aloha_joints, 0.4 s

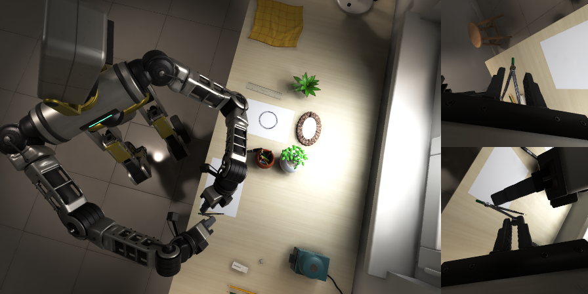R joints 77 -5 -52 51 -98 87 -138, 528 123 943, -9 58 -81, -10 80 59, 12. L joints 41 38 -26 105 -103 86 -136, 487 138 897, 25 -61 -75, 4 78 -63, 34. Torso joints 325. Camera 481 195 1803, -17 9 -98, 50 86 0
[0.722, 0.658, -0.453, 1.832, -1.799, 1.497, -2.378, 0.31, 1.348, -0.088, -0.905, 0.885, -1.710, 1.518, -2.411, 0.10, 0.325]

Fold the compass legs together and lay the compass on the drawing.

[0.750, 0.631, -0.487, 1.790, -1.846, 1.482, -2.382, 0.23, 1.348, -0.088, -0.905, 0.886, -1.710, 1.518, -2.410, 0.00, 0.325]
